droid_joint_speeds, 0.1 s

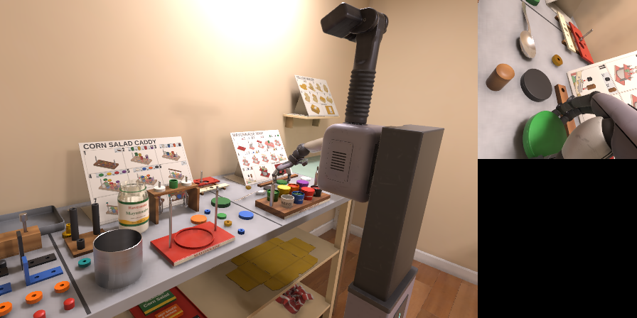R joints 96 67 57 77 -46 -39 -60, 529 -328 885, 0 0 -100, 71 70 0, 52, tips 13 6 105, 20 71 105, 5 71 105, -8 34 51. Torso joints 813. Base. Camera -291 806 1317, 69 -68 -23, -69 -72 6

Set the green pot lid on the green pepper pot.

[0.50, 0.23, -0.21, 0.90, -0.71, 0.05, 0.82, 0.53, 0.000, 0.000, 0.000, 0.000, 0.000, 0.000, 0.000, 0.000, 0.000, 0.000, 0.001, -0.009, 0.000, 0.000, 0.000, 0.00]
